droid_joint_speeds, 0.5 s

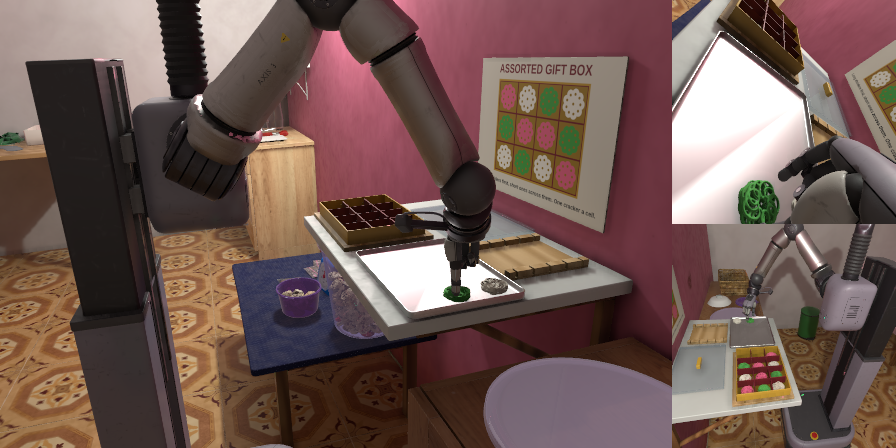R joints 146 20 -16 114 -126 39 48, 434 -215 36, 0 0 -100, 48 88 0, 30, tips 12 10 105, 12 68 106, 5 36 62, -8 34 55. Torso joints 700. Base. Camera 102 -879 382, 20 93 -32, 97 -22 -4

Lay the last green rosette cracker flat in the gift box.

[-0.08, 0.04, 0.03, -0.02, 0.03, -0.04, -0.07, 0.63, 0.000, 0.000, 0.000, 0.000, 0.000, 0.000, 0.000, 0.000, 0.000, 0.000, 0.000, 0.000, 0.000, 0.000, 0.000, 0.000]
